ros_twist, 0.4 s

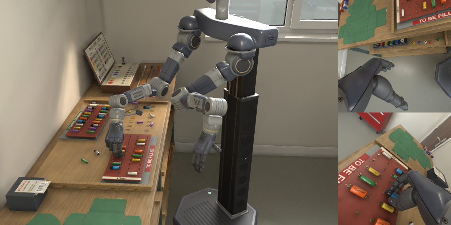R 600 48 53, 0 -1 -100, 54 84 -1, 13, tips 14 31 124, 24 59 126, 6 59 125, -10 42 59, -22 40 54. L 342 381 134, -42 0 -91, -91 0 42, 96, tips 15 12 123, 21 -106 124, 4 -106 125, -13 -107 122, -28 -104 102. Base. Camera 1062 1412 965, -42 -79 -44, -88 47 -1

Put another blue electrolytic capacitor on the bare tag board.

right_twist: {linear: {x: -0.001, y: 0.001, z: -0.005}, angular: {x: 0.00, y: 0.00, z: 0.00}}
right_gripper: {position: 0.000}
right_thumb: {thumb_x: 0.000, thumb_y: 0.000, thumb_z: 0.000}
right_index: {index_x: 0.000, index_y: 0.000, index_z: 0.000}
right_middle: {middle_x: 0.000, middle_y: 0.000, middle_z: 0.000}
right_ring: {ring_x: 0.000, ring_y: 0.000, ring_z: 0.000}
right_little: {little_x: 0.000, little_y: 0.000, little_z: 0.000}
left_twist: {linear: {x: 0.000, y: 0.000, z: 0.000}, angular: {x: 0.00, y: 0.00, z: 0.00}}
left_gripper: {position: 0.096}
left_thumb: {thumb_x: 0.000, thumb_y: 0.000, thumb_z: 0.000}
left_index: {index_x: 0.000, index_y: 0.000, index_z: 0.000}
left_middle: {middle_x: 0.000, middle_y: 0.000, middle_z: 0.000}
left_ring: {ring_x: 0.000, ring_y: 0.000, ring_z: 0.000}
left_little: {little_x: 0.000, little_y: 0.000, little_z: 0.000}
cmd_vel: {linear: {x: 0.000, y: 0.000}, angular: {z: 0.000}}
